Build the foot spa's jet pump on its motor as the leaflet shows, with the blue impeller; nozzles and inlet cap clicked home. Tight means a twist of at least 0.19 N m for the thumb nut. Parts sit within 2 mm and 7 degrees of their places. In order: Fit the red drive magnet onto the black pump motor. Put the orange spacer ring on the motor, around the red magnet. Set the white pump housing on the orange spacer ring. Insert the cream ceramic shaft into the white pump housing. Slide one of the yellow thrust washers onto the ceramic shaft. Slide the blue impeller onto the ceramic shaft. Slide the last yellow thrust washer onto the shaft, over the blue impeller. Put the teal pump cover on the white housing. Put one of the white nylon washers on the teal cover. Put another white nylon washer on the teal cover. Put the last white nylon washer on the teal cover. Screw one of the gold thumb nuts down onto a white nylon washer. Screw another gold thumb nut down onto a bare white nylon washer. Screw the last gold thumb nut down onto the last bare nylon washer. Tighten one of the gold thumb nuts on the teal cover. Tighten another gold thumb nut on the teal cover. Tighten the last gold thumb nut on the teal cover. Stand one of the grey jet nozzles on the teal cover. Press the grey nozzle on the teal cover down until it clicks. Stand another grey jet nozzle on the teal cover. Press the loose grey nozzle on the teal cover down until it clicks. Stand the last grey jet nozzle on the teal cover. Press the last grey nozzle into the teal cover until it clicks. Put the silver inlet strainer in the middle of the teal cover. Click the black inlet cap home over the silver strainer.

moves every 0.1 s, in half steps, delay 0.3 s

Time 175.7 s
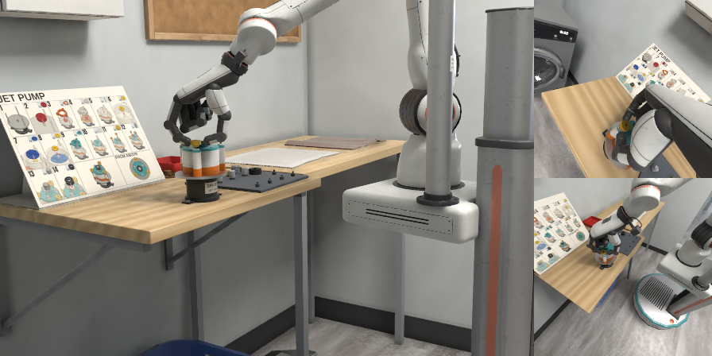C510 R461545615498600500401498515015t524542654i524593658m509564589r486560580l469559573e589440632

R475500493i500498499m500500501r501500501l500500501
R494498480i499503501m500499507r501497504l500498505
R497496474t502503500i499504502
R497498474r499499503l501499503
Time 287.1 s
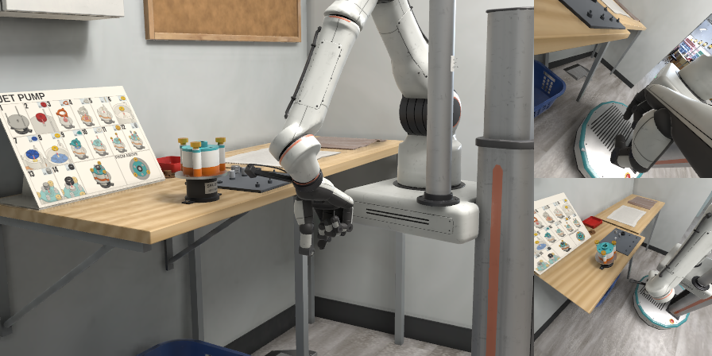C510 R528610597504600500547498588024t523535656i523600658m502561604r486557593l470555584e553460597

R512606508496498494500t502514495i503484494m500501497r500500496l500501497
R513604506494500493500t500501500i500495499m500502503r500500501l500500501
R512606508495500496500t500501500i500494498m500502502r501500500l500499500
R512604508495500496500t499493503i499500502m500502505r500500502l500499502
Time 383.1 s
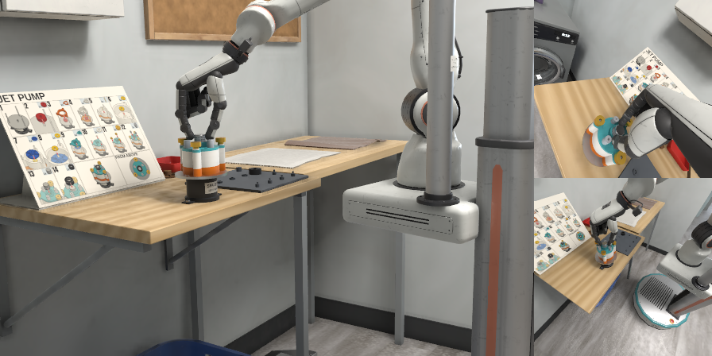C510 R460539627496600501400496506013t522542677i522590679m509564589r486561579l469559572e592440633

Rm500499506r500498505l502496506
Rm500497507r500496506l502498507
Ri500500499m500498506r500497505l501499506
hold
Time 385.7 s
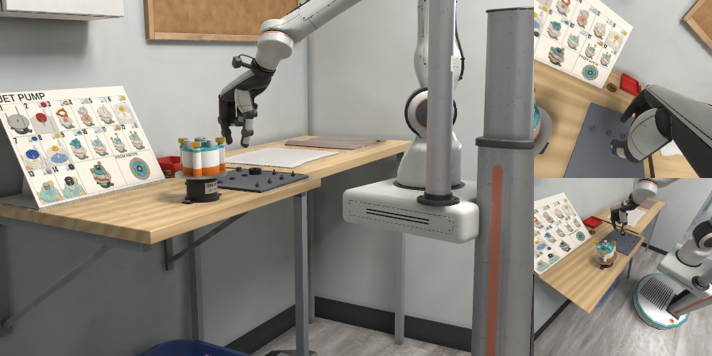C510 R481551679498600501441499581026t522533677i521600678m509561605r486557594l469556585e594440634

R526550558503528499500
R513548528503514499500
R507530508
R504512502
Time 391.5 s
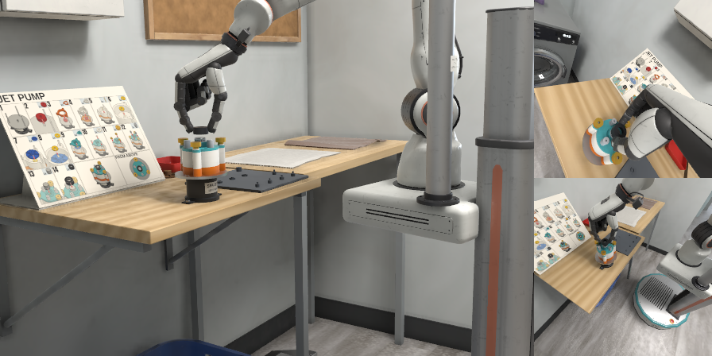C510 R460535626499600500400499506017t521539677i522591678m509564589r485561579l469559572e593440633

hold
hold
R499502502501498498500
R497506501499498497500
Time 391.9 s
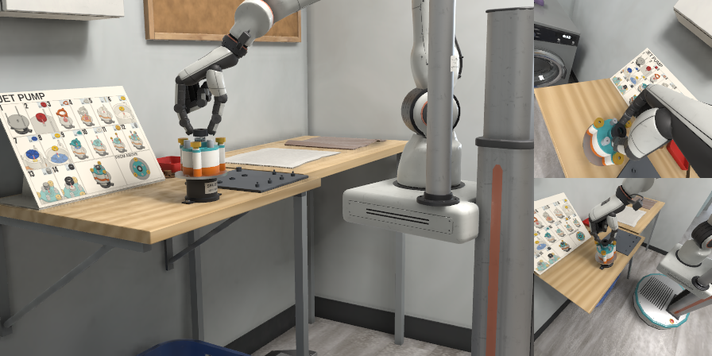C510 R460535626498600500400498507017t521539677i522591678m509564589r485561579l469559572e593440633

R497508501499500497500
R501506503
R502508501
R502512501
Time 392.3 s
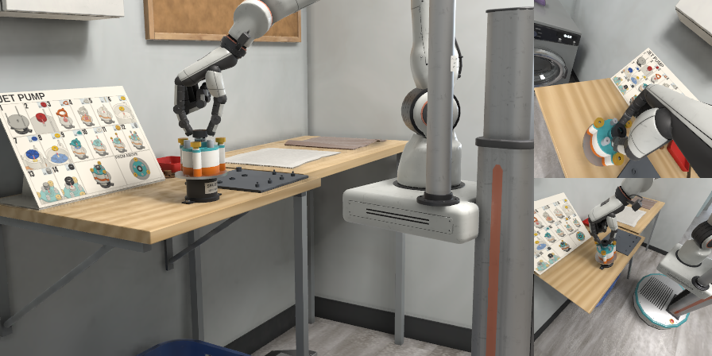C510 R459536626499600499400499506017t521539677i522591678m509564589r485561579l469559572e591440633

hold
hold
hold
hold
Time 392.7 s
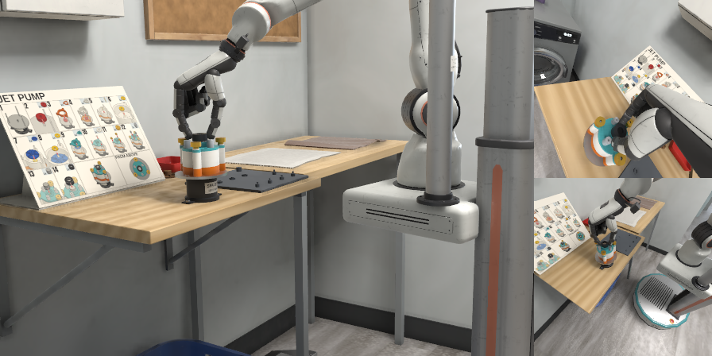C510 R459539626500600499400500506017t521539677i522591678m509564589r485561579l469559572e590440633

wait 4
R504502502t501513497i501489497m500499501l500500501
R504504502t502521494i502482494m500499502r500500501
R504506502t503526492i504476492l501500501
R502510501t503526492m500501500l501500500
R502512501r500501499
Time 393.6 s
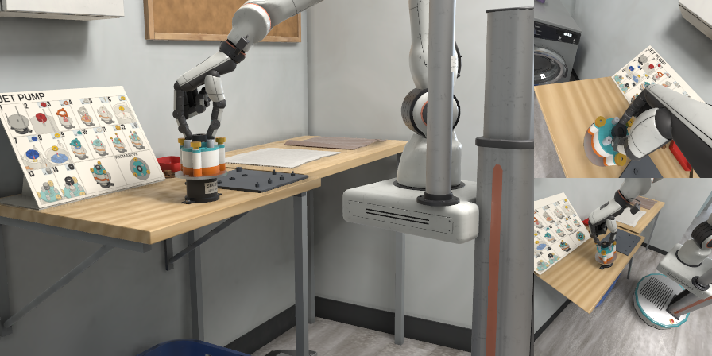C510 R459539626499600500400499506016t521539677i522591678m509564589r485561580l468559573e591440633

R502512501
Rm500500499
hold
R502506501
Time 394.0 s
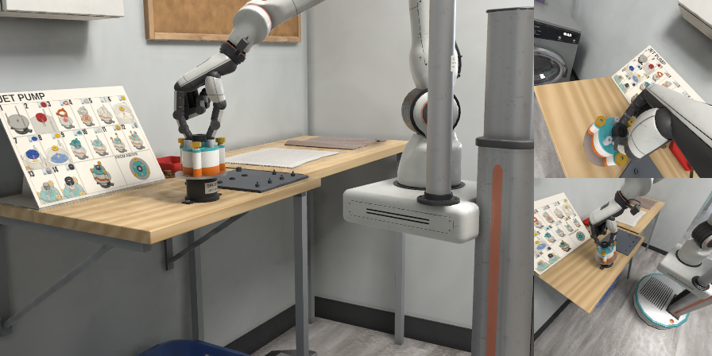C510 R459539627499600499400499506016t521540676i522590678m509564589r486561580l469559573e590440633

R502502501
R502498501
R502494501
hold
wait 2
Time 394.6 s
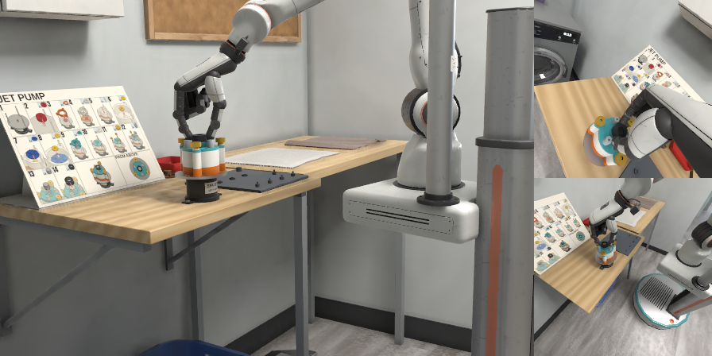C510 R459539627499600499400500506016t521540676i522590678m509564589r486561580l469559573e591440633

R504502502497500501500
R503506504496500500500
R503510504
R504512502
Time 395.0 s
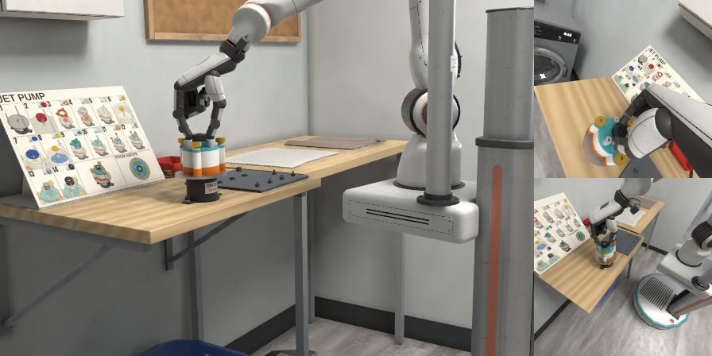C510 R459539627499600499400499506016t521540676i522590678m509564589r486561580l469559573e591440633

R504516502
R504520502500500500500
hold
hold
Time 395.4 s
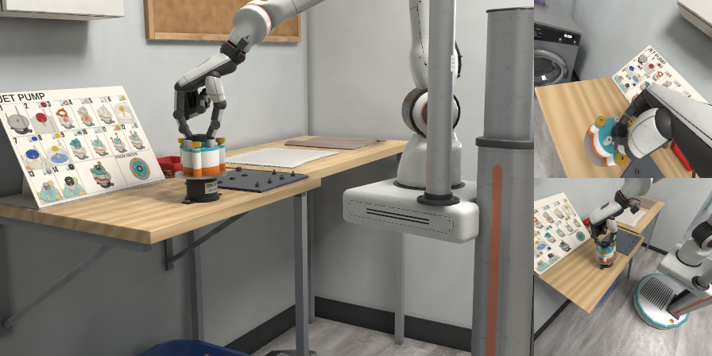C510 R459539627499600498400499506015t521540676i522590678m509564589r486561580l469559573e590440633

R502508501
R502500501
R502496501
R502494501
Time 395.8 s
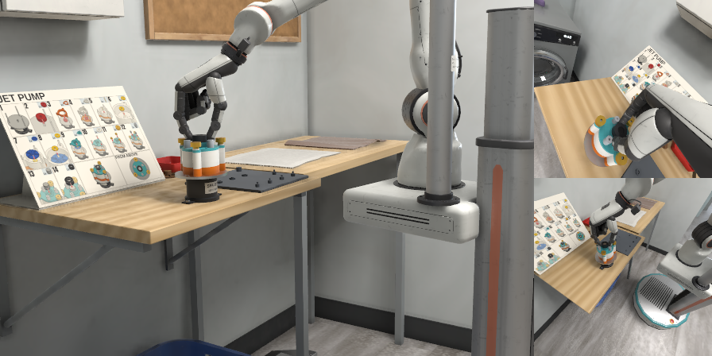C510 R460540627498600497400498506015t521540676i522590678m509564589r486561580l469559573e591440633

hold
hold
hold
R504498502t502513497i501488497
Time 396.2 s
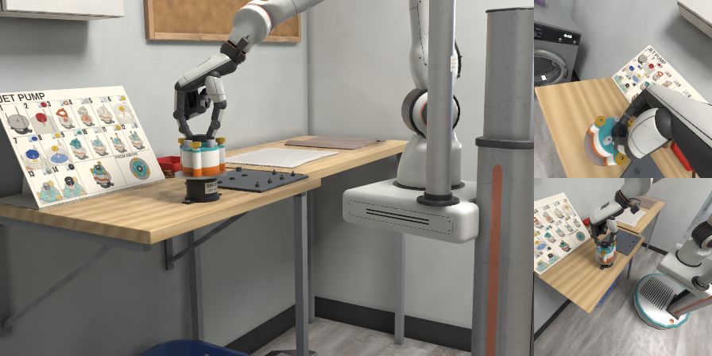C510 R460539627499600498400499506016t521540676i522590678m509564589r486561580l469559573e591440633

Rt500501500i500499500
R504500500t500499500i500501500
Rt500498500i500501500
R504500502t500498500i500501500
R504496502t500497500i500502500
R504478502t500492500i500509500m500498506r500497504l501498503
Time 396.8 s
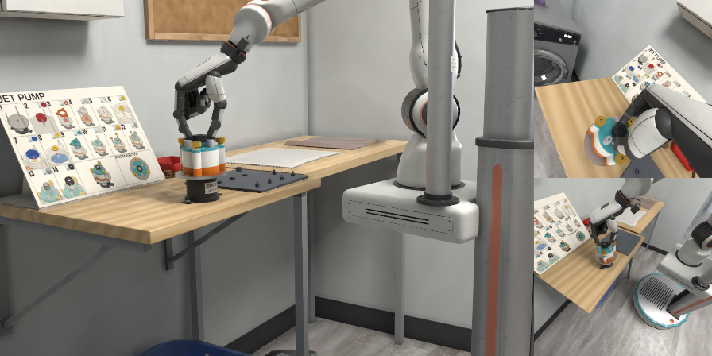C510 R460539627499600498400499506018t520539677i522593678m509564589r486561580l469559573e591440633

R506456501t501488500i500516499m500497510r500498504l500498504
R522432501t501486500i500516499m500498511r500498509l501497508
R539418501i500509500m499500509r500499507
R563420498m499501506r500500505l500500504
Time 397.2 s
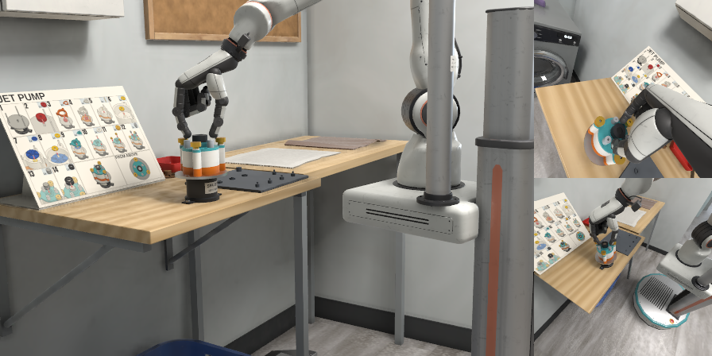C510 R460535627499600497400499506031t521530677i522603678m509562595r486559583l469557575e593440633

R579436497r500500503l501500503
R572454498m500500502r500500503
R552468498l501500502
R527484499r500499502l500500501
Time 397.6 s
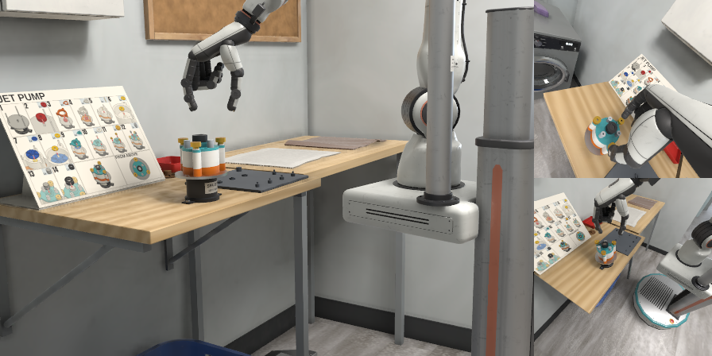C510 R473518626498600498400498506045t521521677i522612678m509562604r486558591l469556582e610441634

hold
hold
hold
hold
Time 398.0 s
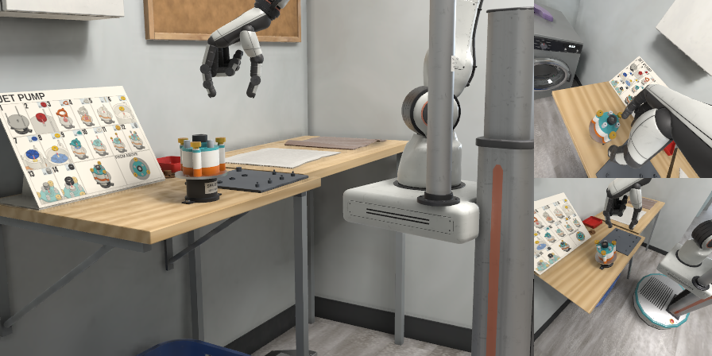C510 R479514626498600498400498506045t521521677i522612678m509562605r486557594l470556584e617442634

hold
hold
hold
hold
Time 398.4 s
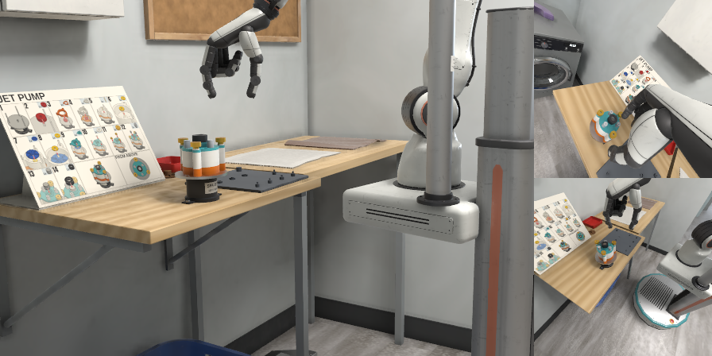C510 R479514626499600498400499506045t521521677i522612678m509562605r486557594l469556584e616442634

hold
hold
hold
hold
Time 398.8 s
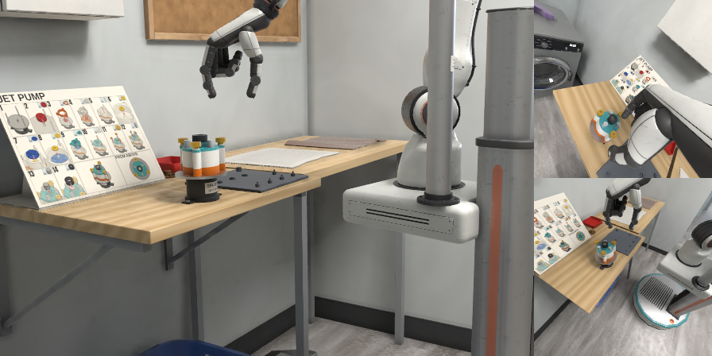C510 R479514626499600498400499506045t521521677i522612678m509562605r486557594l469556584e616442634

hold
hold
hold
hold
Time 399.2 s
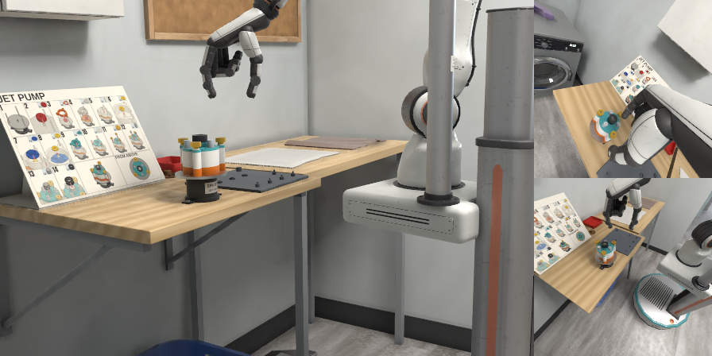C510 R479514626499600498400499506045t521521677i522612678m509562605r486557594l469556584e616442634

done
